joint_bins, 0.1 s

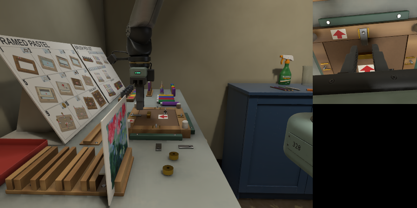R joints 14 41 -29 103 28 43 122, 458 -304 64, 0 1 -100, 0 -100 -1, 26. Torso joints 512. Base. Camera 392 326 219, 2 -97 -23, -100 -2 0

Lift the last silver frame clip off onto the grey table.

129 131 130 128 130 125 127 60 128 128 128 128
